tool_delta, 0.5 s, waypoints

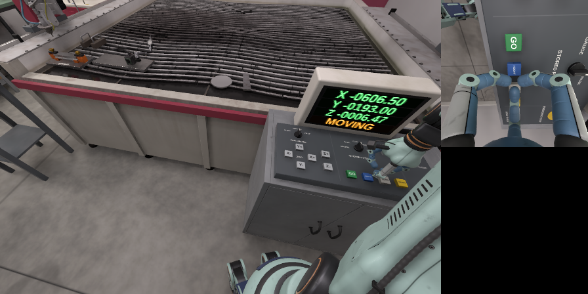R 538 519 302, 0 100 0, 69 0 73, 13, tips 0 -14 133, 12 7 132, -12 7 133. Base. Head -12 52. Camera 1512, 0 79 62, 100 0 0

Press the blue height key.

R495491489500500500529t500483500i515509500m485509500 B500500500 E500499
